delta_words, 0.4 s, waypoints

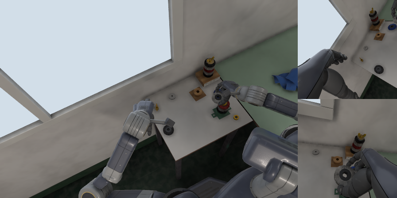R 215 1053 570, -38 93 -3, -9 0 100, 35, tips 15 13 124, 15 80 126, 7 45 63, -10 42 56, -22 42 51. L -93 908 407, 0 100 0, -7 0 -100, 96, tips 15 12 123, 21 -106 124, 4 -106 125, -13 -107 122, -28 -104 102. Base. Camera 1247, -10 87 48, 99 11 0

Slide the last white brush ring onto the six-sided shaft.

R right 44 down 2 away 13 cw 3 close 15t501515498i501485498m500500500r500500501l500500500 L right 0 B500500500
